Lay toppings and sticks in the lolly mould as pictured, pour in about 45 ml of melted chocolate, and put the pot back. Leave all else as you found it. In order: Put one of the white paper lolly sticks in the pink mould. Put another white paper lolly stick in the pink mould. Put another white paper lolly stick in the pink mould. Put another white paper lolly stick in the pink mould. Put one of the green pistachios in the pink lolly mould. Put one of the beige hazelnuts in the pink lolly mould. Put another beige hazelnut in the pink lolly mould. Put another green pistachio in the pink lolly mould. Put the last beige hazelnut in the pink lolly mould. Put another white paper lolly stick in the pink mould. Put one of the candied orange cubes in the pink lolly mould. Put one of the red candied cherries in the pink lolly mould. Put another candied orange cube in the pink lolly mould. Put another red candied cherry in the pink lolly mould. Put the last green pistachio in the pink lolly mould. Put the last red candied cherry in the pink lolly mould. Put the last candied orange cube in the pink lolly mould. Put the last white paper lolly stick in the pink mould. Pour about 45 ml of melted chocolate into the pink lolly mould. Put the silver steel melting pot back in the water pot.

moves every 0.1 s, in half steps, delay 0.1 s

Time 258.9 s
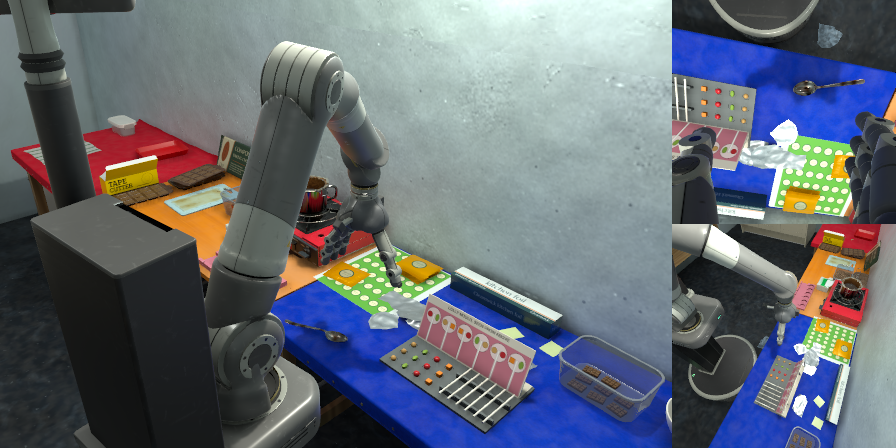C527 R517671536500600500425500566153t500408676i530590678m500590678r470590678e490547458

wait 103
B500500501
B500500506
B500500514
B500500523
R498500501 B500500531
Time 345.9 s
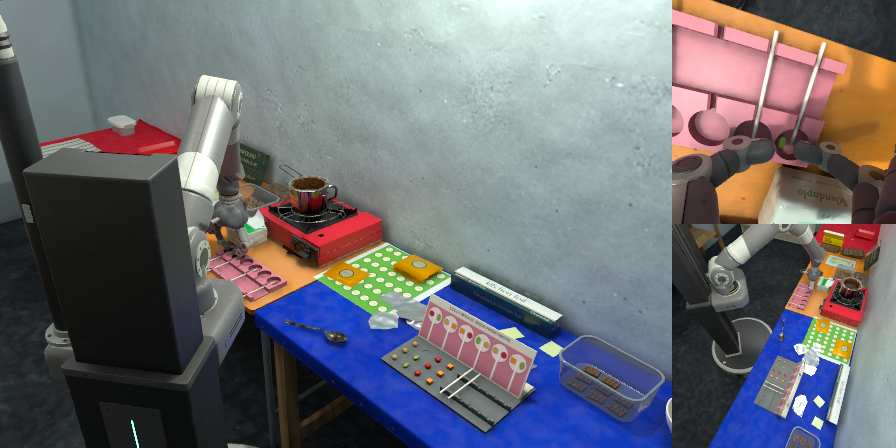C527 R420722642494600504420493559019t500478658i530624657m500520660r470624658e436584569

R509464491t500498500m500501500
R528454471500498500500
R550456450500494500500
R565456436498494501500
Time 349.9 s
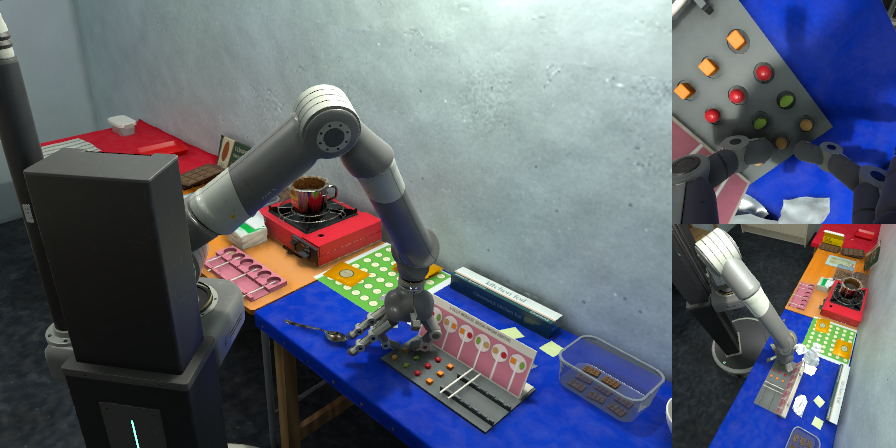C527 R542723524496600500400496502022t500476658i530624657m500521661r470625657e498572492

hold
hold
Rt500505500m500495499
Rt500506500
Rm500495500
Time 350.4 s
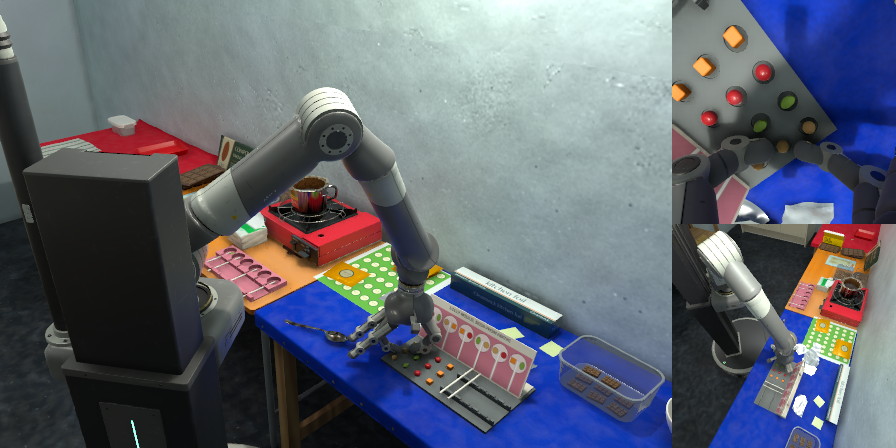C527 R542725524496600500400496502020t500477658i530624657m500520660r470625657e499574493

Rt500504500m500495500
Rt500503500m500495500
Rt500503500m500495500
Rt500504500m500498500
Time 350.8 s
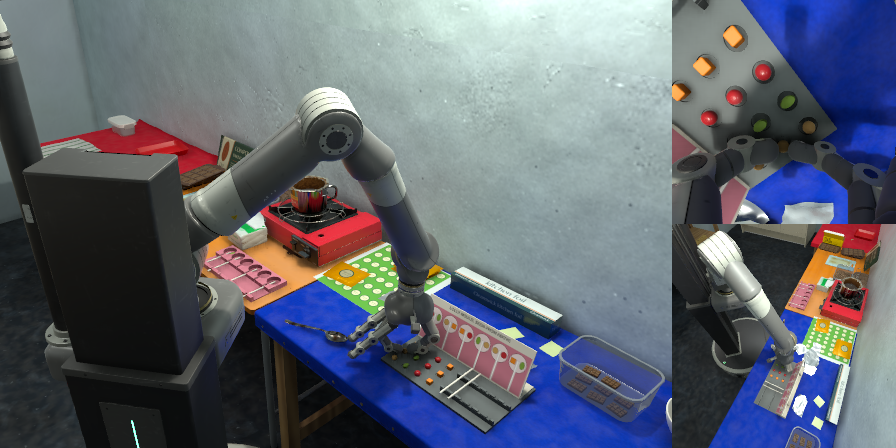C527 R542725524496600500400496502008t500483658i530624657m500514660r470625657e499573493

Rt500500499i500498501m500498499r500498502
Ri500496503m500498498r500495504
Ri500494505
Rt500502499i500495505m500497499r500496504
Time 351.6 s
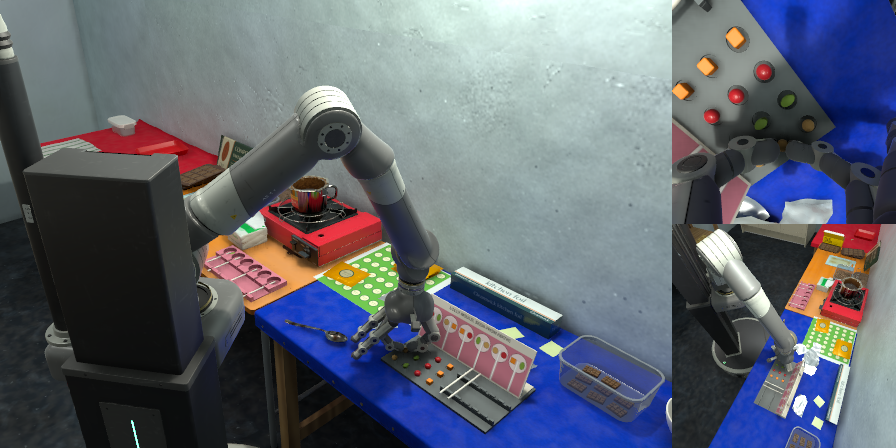C527 R542723524497600500400497502006t500483658i530615665m500512660r470616664e498572493

R499472498i500499501r500499500
R499476498i500500499r500498501
Ri500499500
hold
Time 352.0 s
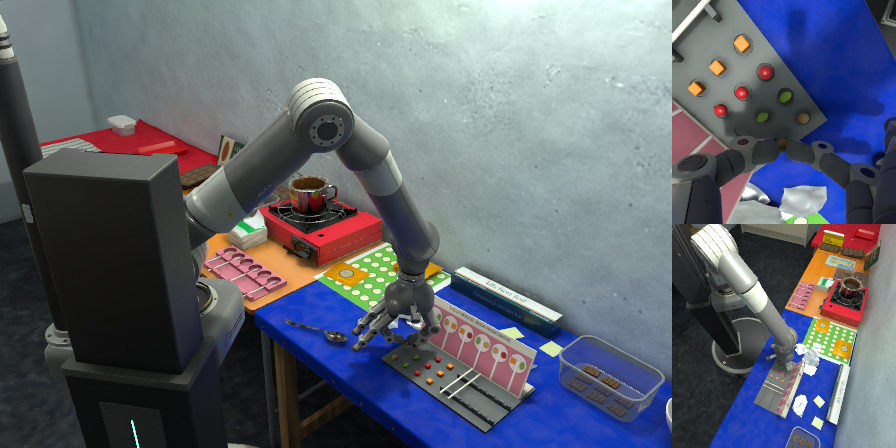C527 R542717524497600500400497503006t500483658i530615665m500512660r470614665e495569491

hold
R486490513
R471480527500502500500
R453470546500506500500
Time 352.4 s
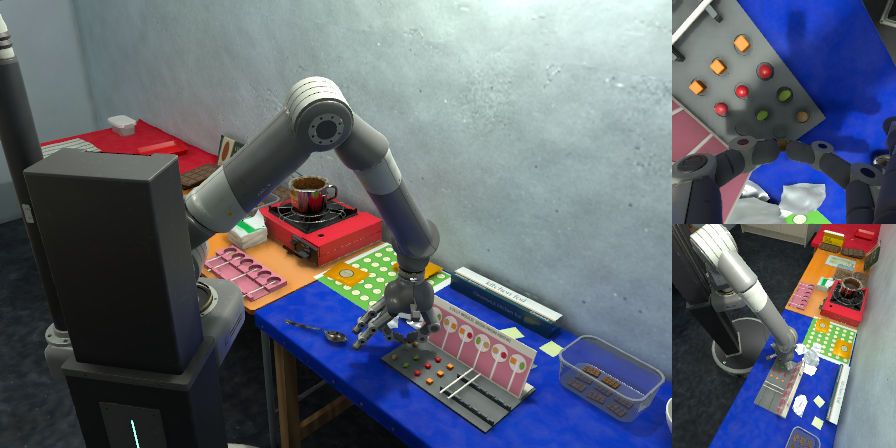C527 R541716525496600500400496502006t500483658i530613666m500512660r470613666e494568492

R440464559500506500500
R429466569500506500500
R424470573501506502500
R422480574501510502500
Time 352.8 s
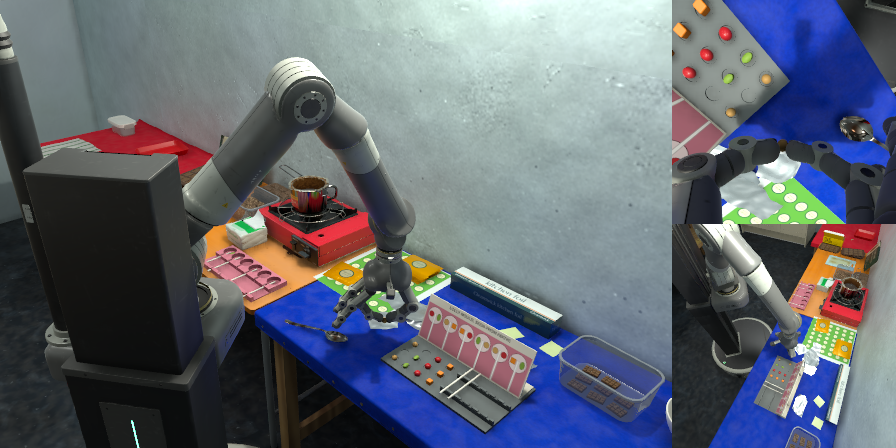C527 R528709537497600500400497507006t500483658i530613666m500512660r470613666e485561498

R420488575499516503500
R420492575499516503500
R421496577501514502500
R421500577501512502500
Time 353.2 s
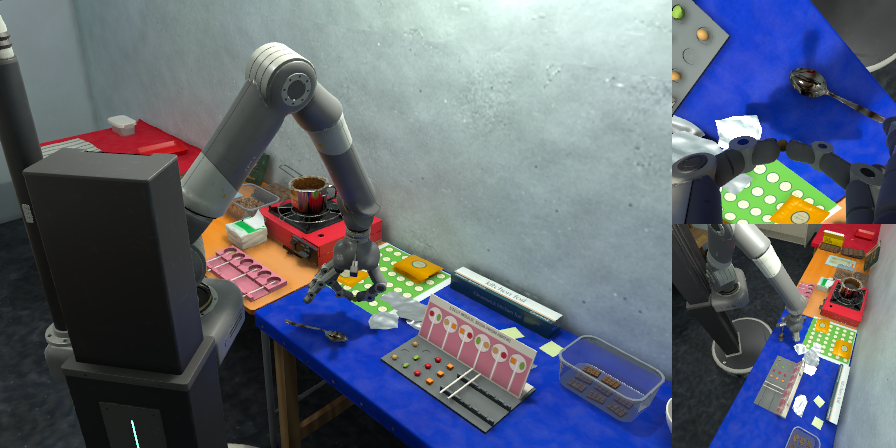C527 R511705554496600500402496517006t500483658i530613666m500512660r470613666e477557508

R421502577501512502500
R420500575501512502500
R420498575501512502500
R421500577503512501500
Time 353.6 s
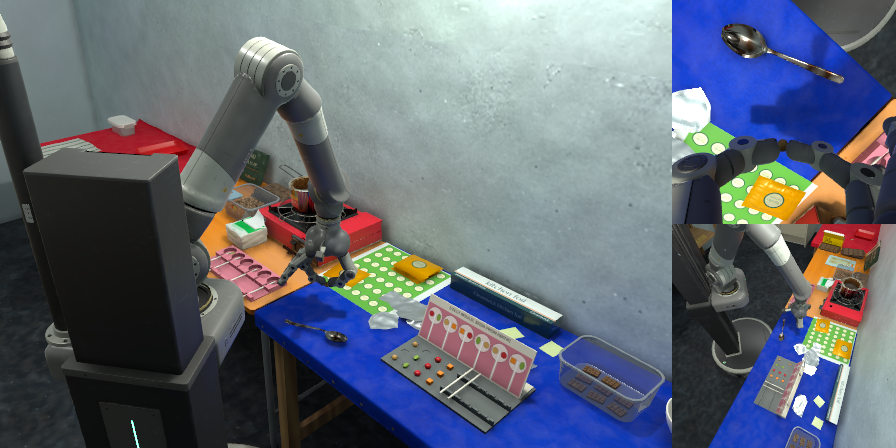C527 R493705571496600501404496527006t500483658i530613666m500512660r470613666e471556519

R423500576503512501500
R420500575501512502500
R420500575501512502500
R423500576501514502500
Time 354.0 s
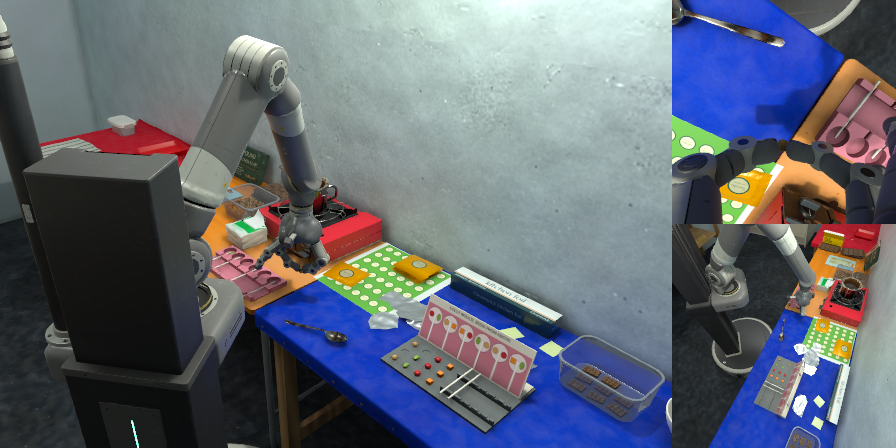C527 R475705588495600502407495536006t500483658i530613666m500512660r470613666e464557530

R423500576501514502500
R421500577501512502500
R419500576503512501500
R420504575503514501500
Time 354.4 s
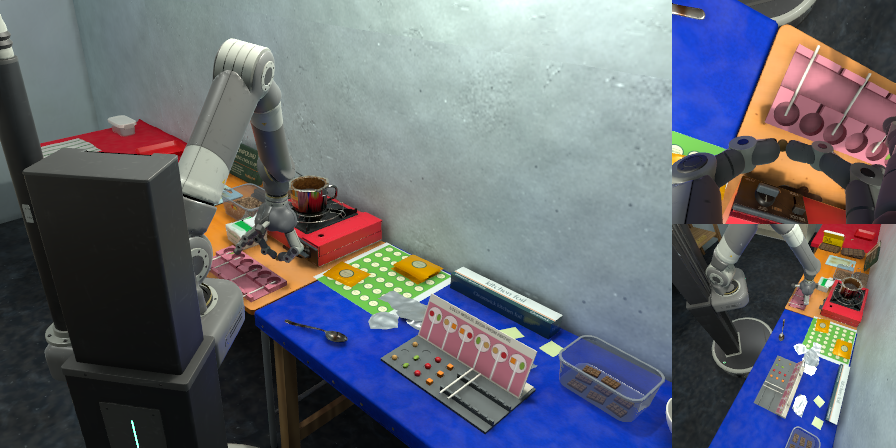C527 R460705603495600502411494545006t500483658i530613666m500512660r470613666e456561541

R422510574501516502500
R424518573501512502500
R424524573502506499500
R429532569502504499500
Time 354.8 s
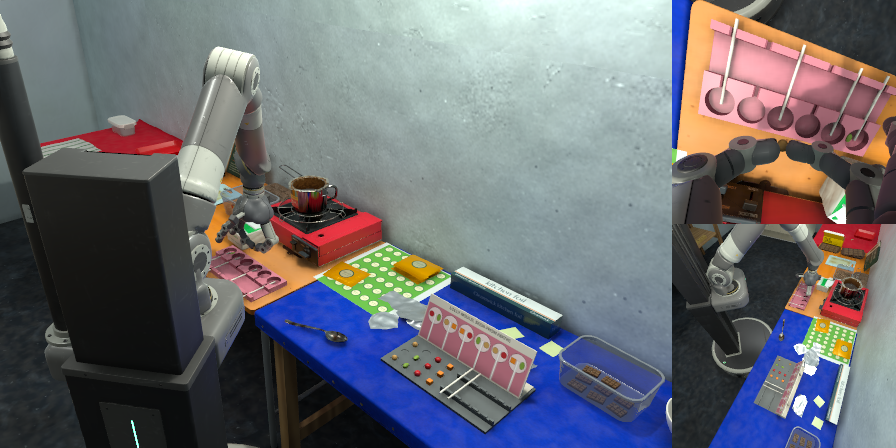C527 R440708622494600503417493555006t500483658i530613666m500512660r470613666e448567552

R435534564503506501500
R451528547
R468520531503502501500i500500501m500497498
R487510515
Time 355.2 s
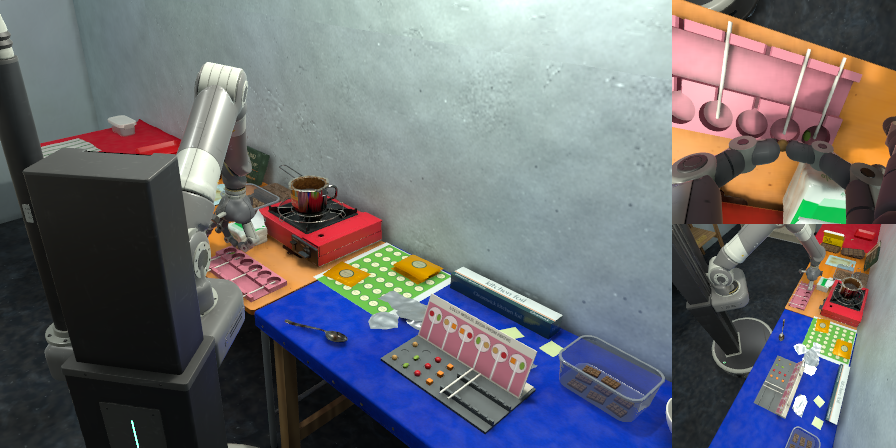C527 R426715636494600503419493559006t500483658i530613666m500512660r470613666e440576563

R497502504
Ri500501499
Ri500503498
R500502500
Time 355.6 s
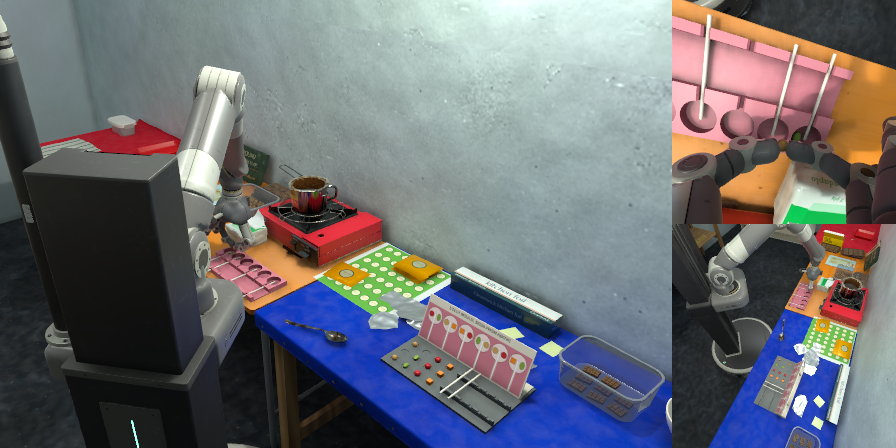C527 R424716638494600504420493559006t500483658i530614666m500512660r470613666e439578565

R500512500i500500499
R500524500i500501499
R501526502i500500499
R500522500i500498502
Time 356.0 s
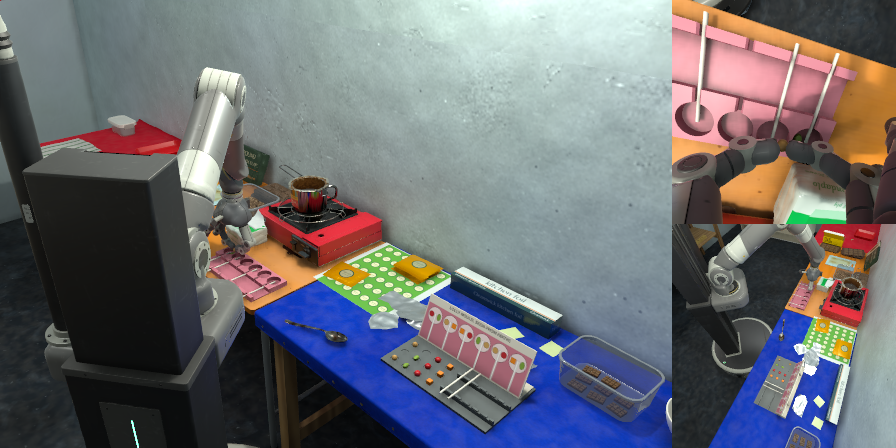C527 R424719638494600504419493559006t500483658i530615665m500512660r470613666e439579566

hold
R500502500500502500500t500501500i500498501m500498499
Ri500500499m500499500
Rt500499500i500502498m500501500
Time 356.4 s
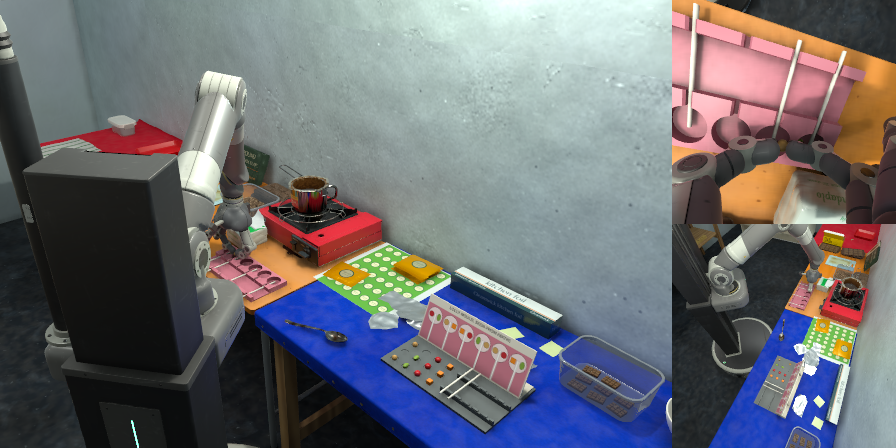C527 R424722638494600504420493559006t500483658i530614666m500512660r470613666e439581567

Rt500498500m500503500
Rt500496500m500504500
Rt500495500i500504497m500507500r500505496
Ri500506495r500508494
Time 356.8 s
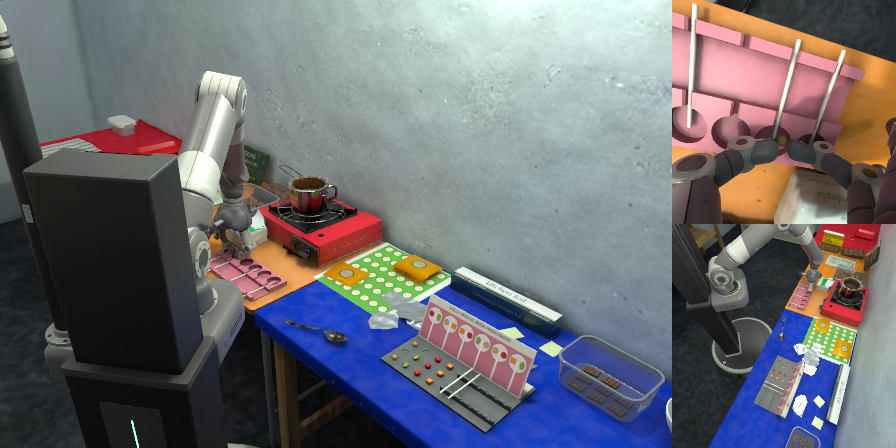C527 R424722638494600504420493560010t500482658i530616664m500514660r470613666e439581567

Ri500507494r500509493
Ri500506496r500507495
Rr500504497
hold
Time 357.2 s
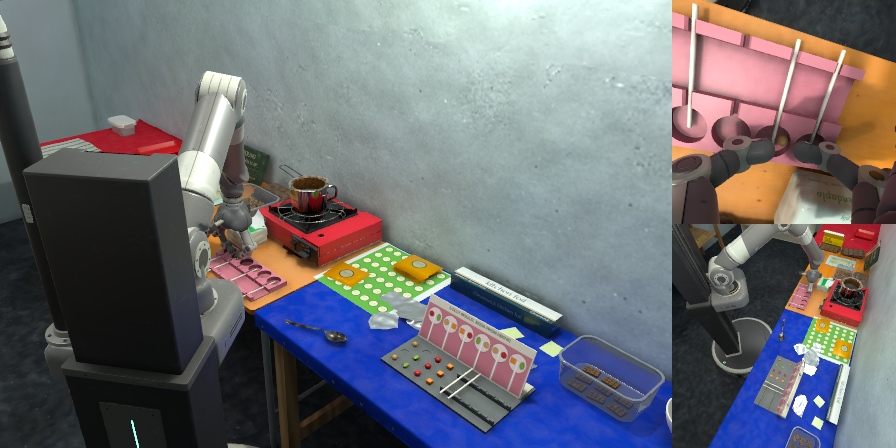C527 R424722638494600504420493560018t500478658i530622659m500520660r470623659e439581567

Ri500501499
Rr500501499
hold
hold
R503482496r500502498
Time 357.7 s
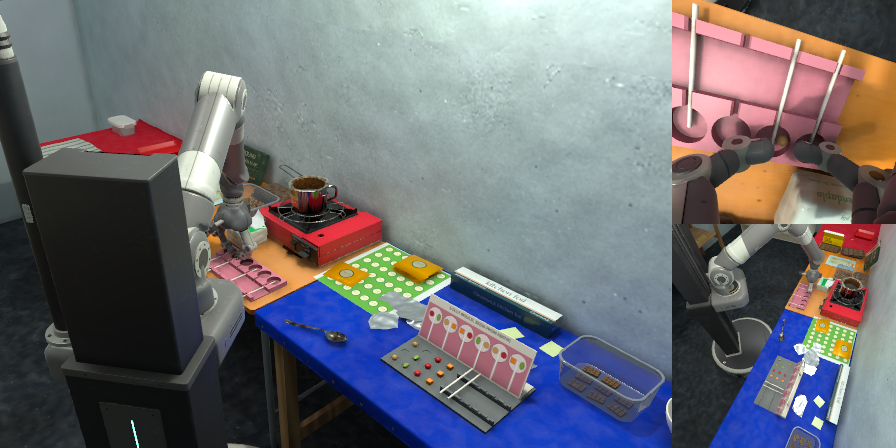C527 R424722638494600504420493560019t500478658i530625657m500520660r470623659e439581567

R509464491t500499500m500502500
R530456475e508462470
R550458456r500503497
R566458443
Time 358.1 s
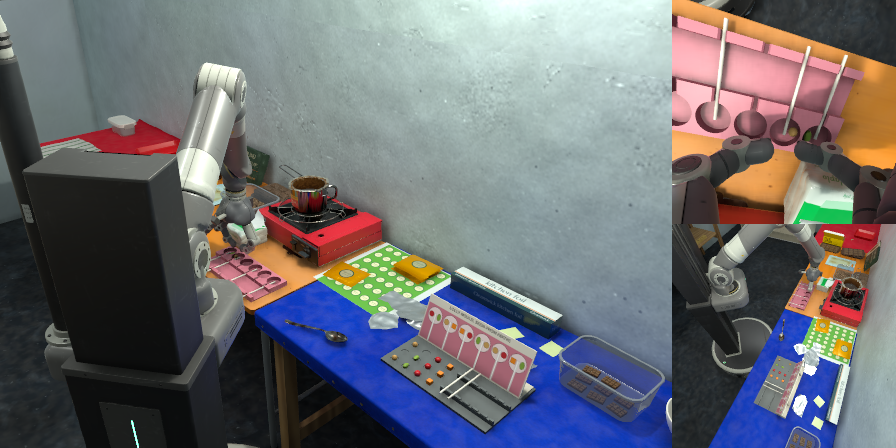C527 R429714634494600505420493559021t500477658i530625657m500521660r470622659e440576563

R574460436497500499500
R577470433
R579480432
R582490430
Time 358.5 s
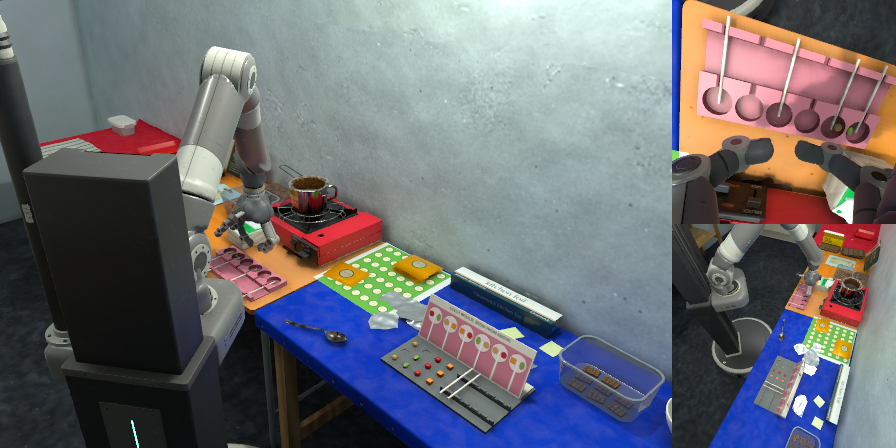C527 R445706619495600504420493559022t500477658i530625657m500522660r470623659e447565551

R582496430
R580498431
R580498429
R581500429499500498500
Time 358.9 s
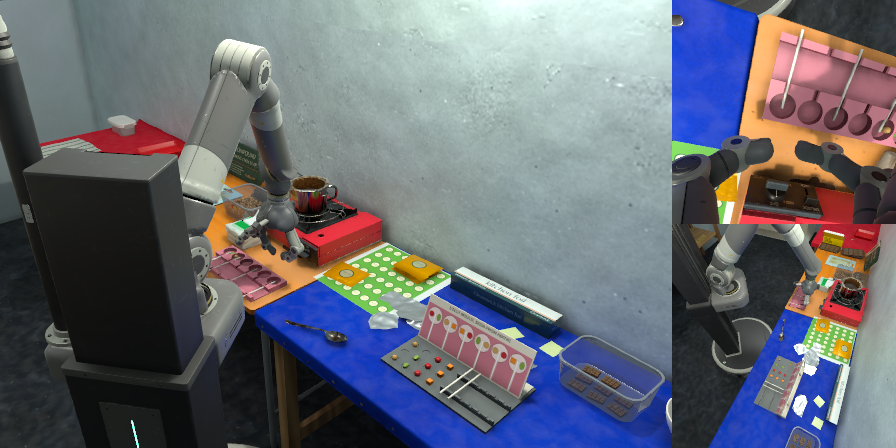C527 R463705604495600504420493559022t500477658i530625657m500522660r470622659e456560541

R582502430
R580500431497502499500
R580500431
R581500429
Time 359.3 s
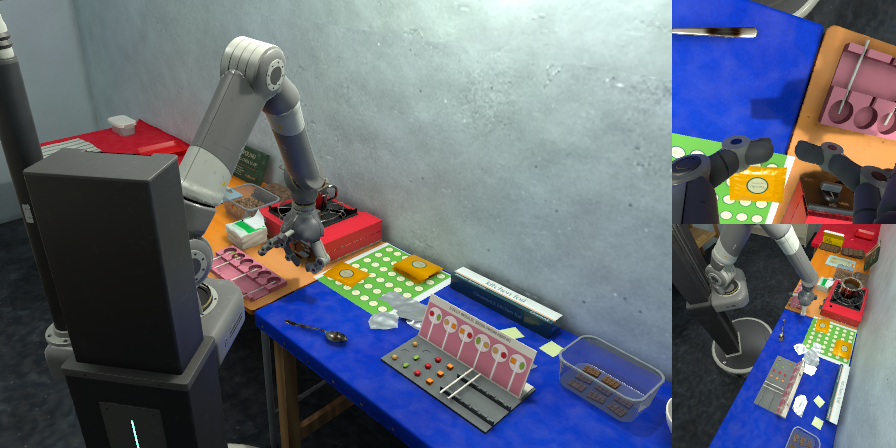C527 R481705588495600504420494560022t500477658i530625657m500522660r470622659e463558531

R581500429499500498500
R582500430
R580500431
R580500431497502499500
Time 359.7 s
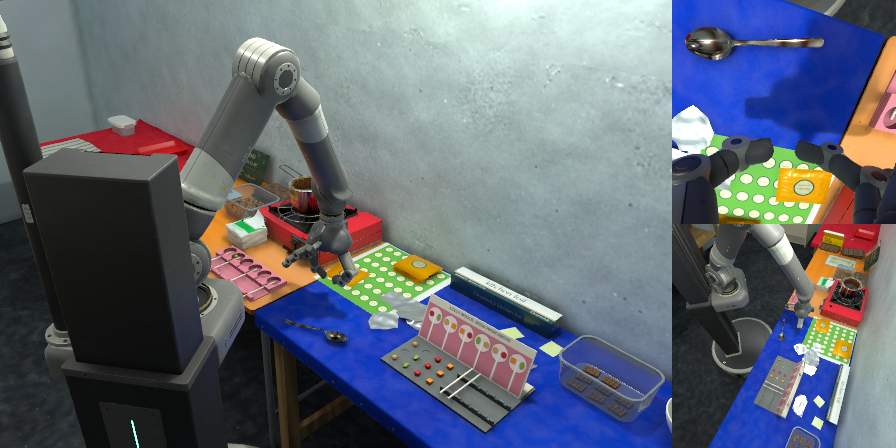C527 R497705575496600504420494560022t500477658i530625657m500522660r470622659e470557521

R580500429
R580500431499500498500
R582502430
R580508429
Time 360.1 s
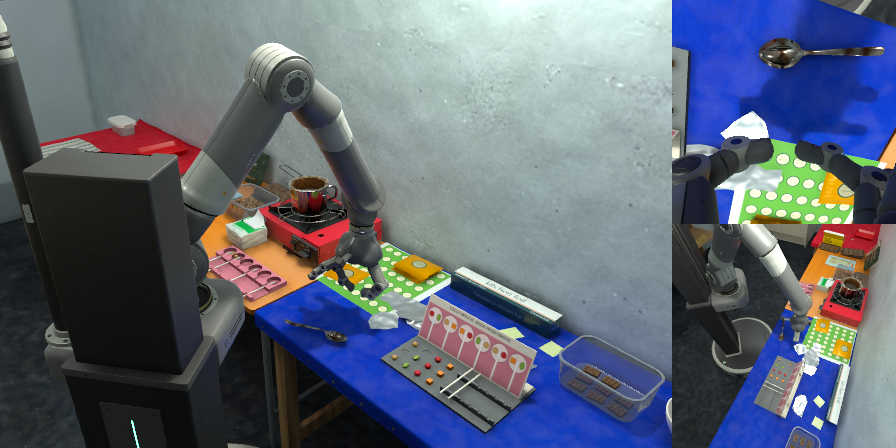C527 R518705557496600503420495560022t500477658i530625657m500522660r470622659e477558513

R580514431
R579524432499502498500
R577532433
R570538438499500498500
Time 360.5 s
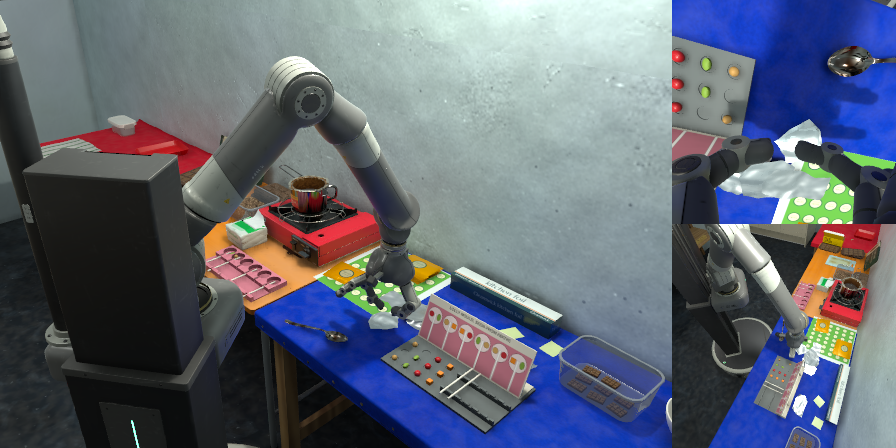C527 R535710542496600503421495561022t500477658i530625657m500522660r470622659e486562505

R562540444
R547534458
R532522474
R516510488
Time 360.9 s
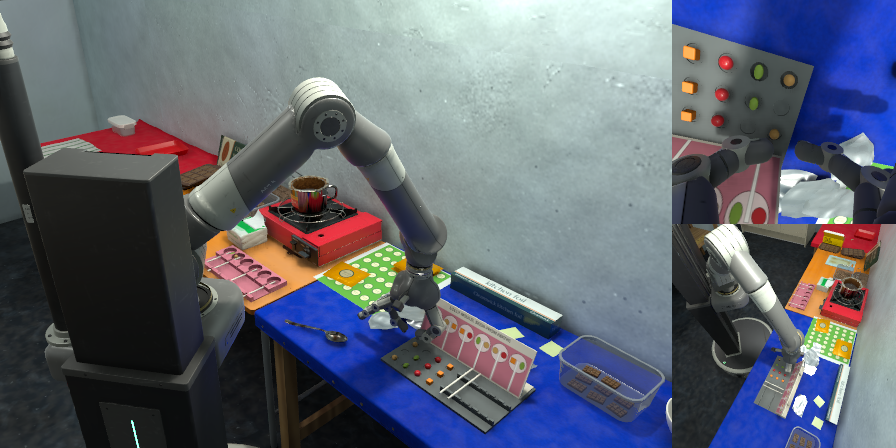C527 R548718531496600503420496560022t500477658i530625657m500522660r470622659e496570499

hold
hold
hold
hold
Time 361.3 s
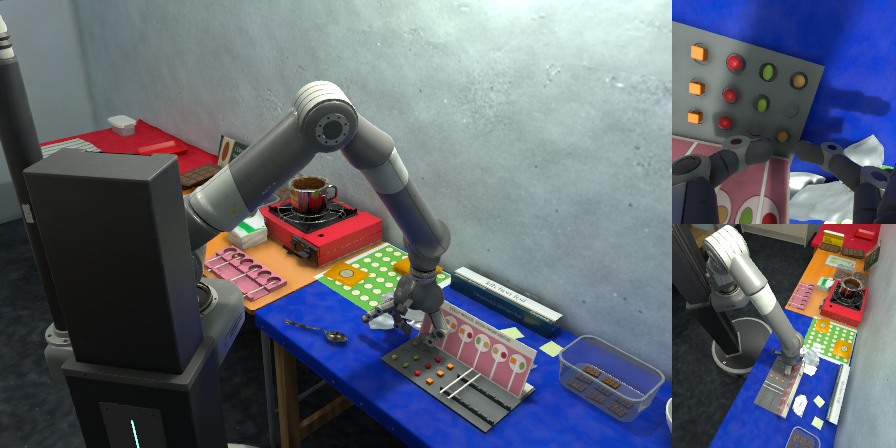C527 R549718530497600502420496560022t500477658i530625657m500522660r470622659e497572499

R498514501
R498526501
R501528502500502500500
R501522502
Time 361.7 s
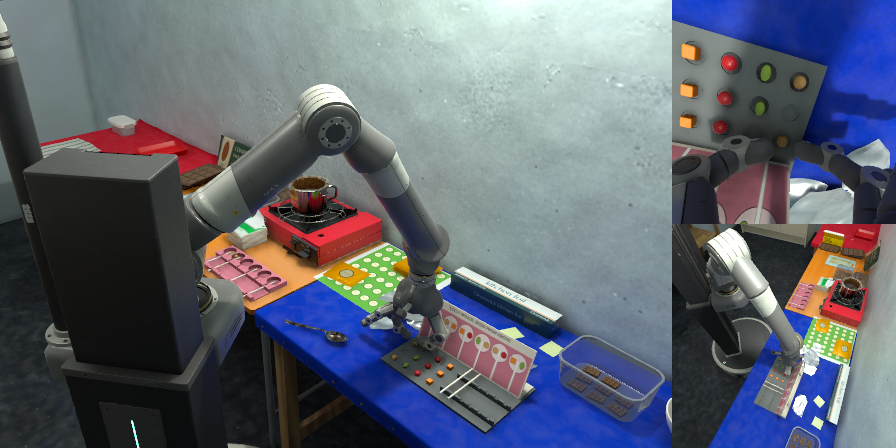C527 R549722530497600502421496561022t500477658i530625657m500522660r470622659e498574499

R500512500
hold
R499500498
Rt500505500m500496500r500502498
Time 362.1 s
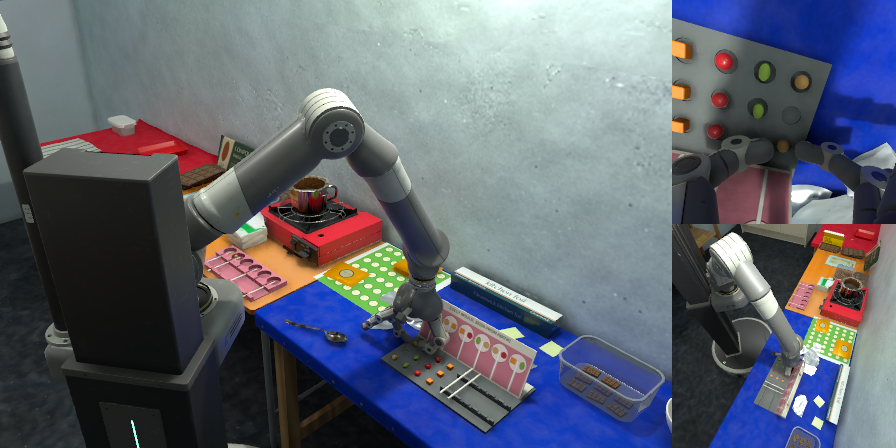C527 R549724530497600502421496561022t500477658i530625657m500522660r470622659e500576500

R500500500m500495500
Rt500505500m500495500
Rt500504500m500495500
Rt500503500m500495500
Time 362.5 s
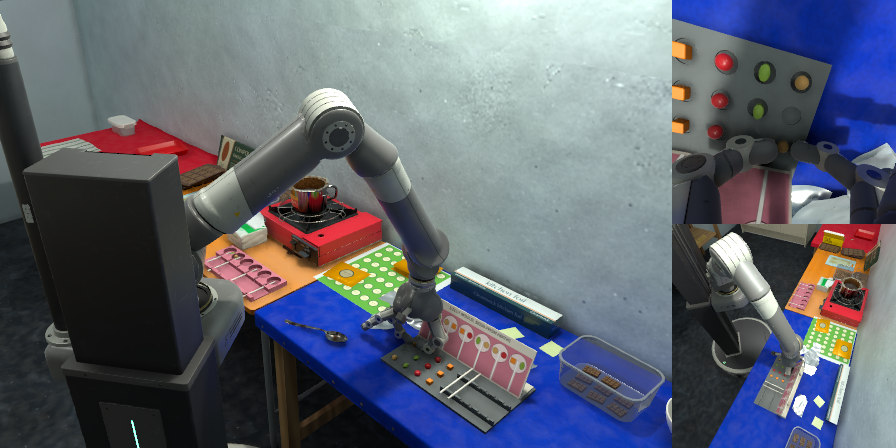C527 R549724530497600502421496561012t500482658i530625657m500517660r470621660e500575500

Rt500503500m500495500
Rt500504500m500495500
Rt500500499m500499499
Rt500500498i500496503m500498498r500501499
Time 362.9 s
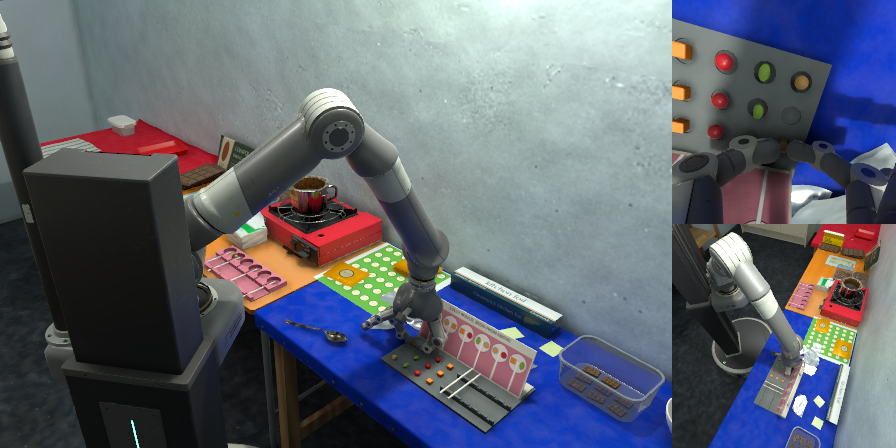C527 R549724530497600502421496561006t500484659i530625657m500513661r470621660e500575500

Ri500495505r500499501
Rt500502499i500495505m500497499r500498501
R500494500i500494505r500499501
R500484500i500497502r500499501
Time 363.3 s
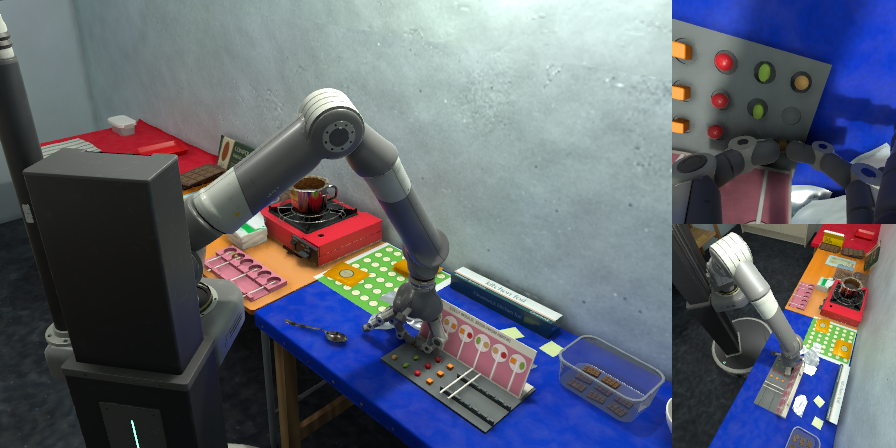C527 R549724530497600502421496561006t500483658i530620661m500512660r470619662e500575500

R500474500i500499501r500496503
R500470500i500497502m500497499r500499501
R500472500
R498478501i500499501r500499500
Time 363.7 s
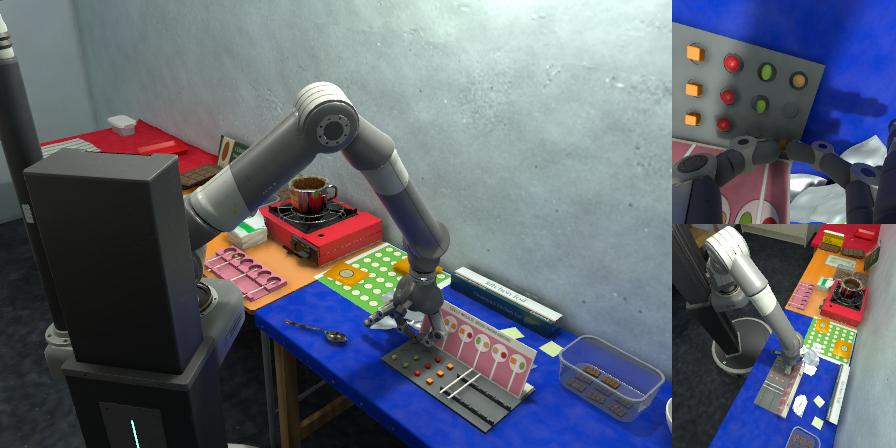C527 R549719530497600503421496561006t500484658i530616664m500512660r470618663e497572499

R500488500i500498501r500499500
R500496500
Ri500500499r500497502
Ri500499500
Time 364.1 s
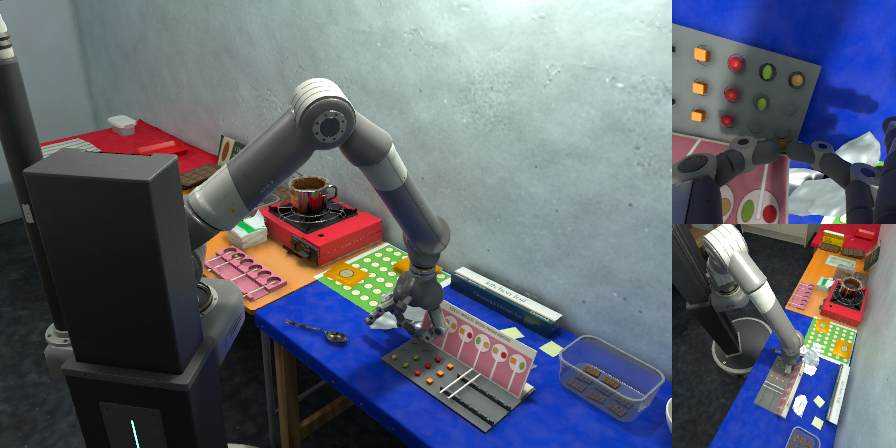C527 R549716530497600502421496561006t500484658i530613666m500512660r470617663e496571499

R497498504
R487492510
R471482523
R451472541
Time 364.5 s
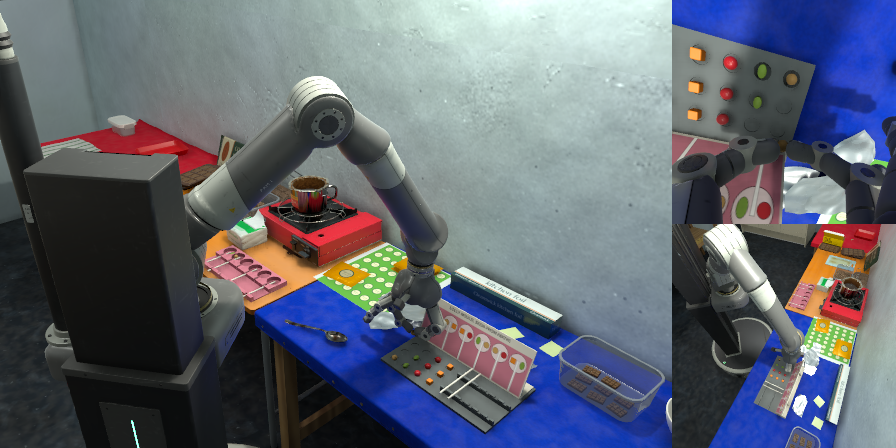C527 R547715532497600503421496561006t500484658i530612666m500512660r470613666e495570499

R435464555
R425466562
R420472564
R419480567
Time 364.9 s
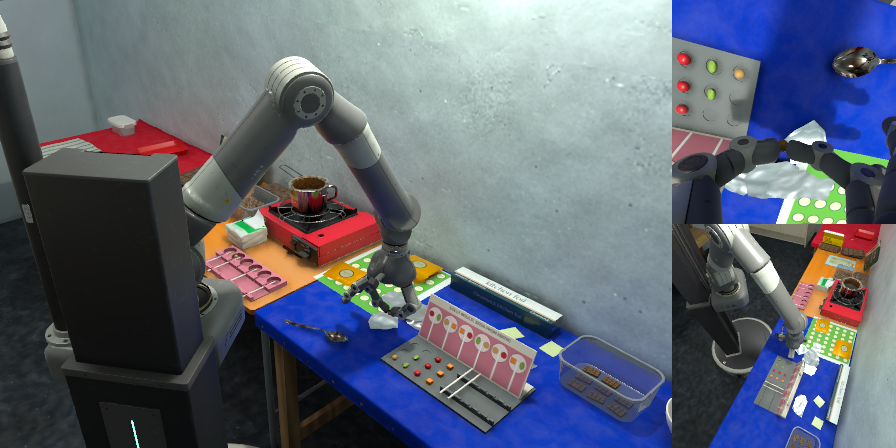C527 R532708544498600503421497561006t500484658i530612666m500512660r470613666e486562504

R417486568501498502500
R417492568
R417498568
R415500569
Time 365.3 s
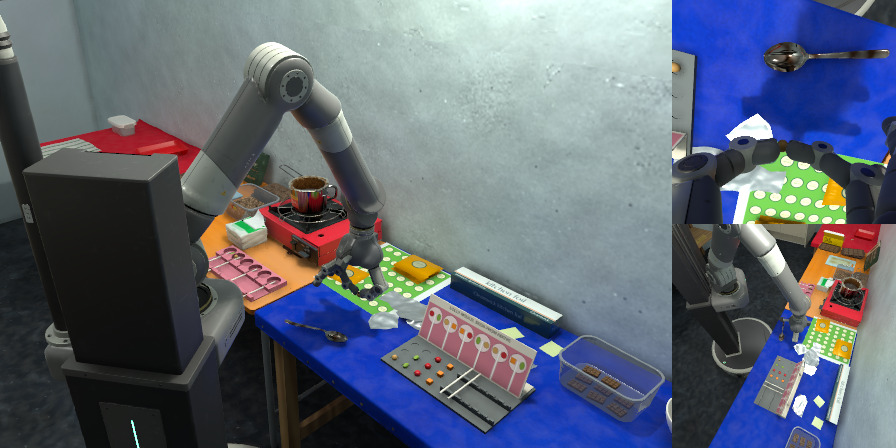C527 R514705559497600503421496561006t500484658i530612666m500512660r470613666e477557512

R417500568501498502500
R417500568
R417500568
R417500568501500502500
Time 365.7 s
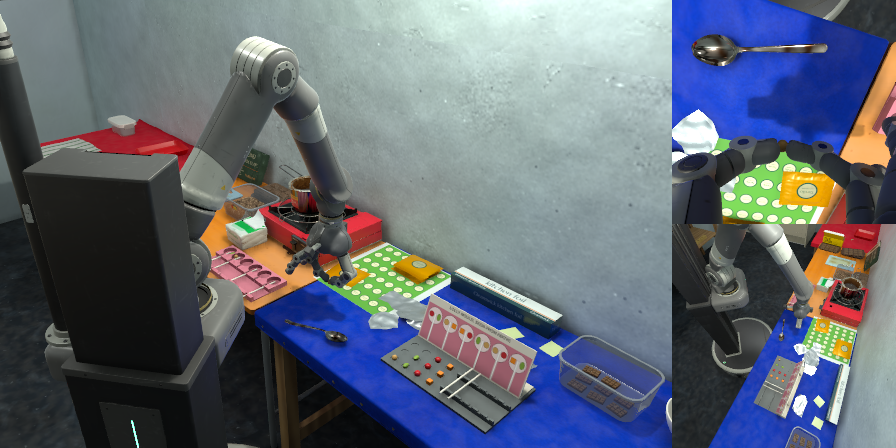C527 R497706572497600503420496560006t500484658i530612666m500512660r470613666e470556521

R417500568502500504500
R417500568
R417502568501498502500
R417506568
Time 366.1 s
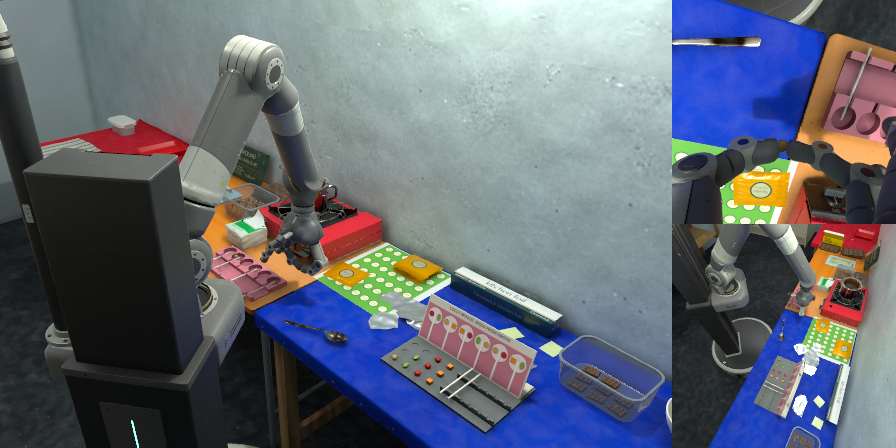C527 R479706587495600503420494560006t500484658i530612666m500512660r470613666e463557530

R417512568
R419518567
R421524566
R423530563
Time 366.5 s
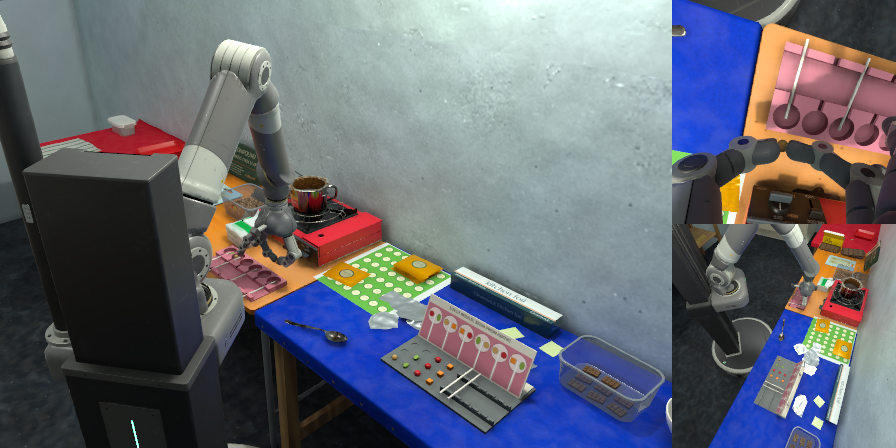C527 R458709604495600503420494560006t500484658i530612666m500512660r470613666e456561541

R431534555503500501500
R449528542
R468518526
R484508514
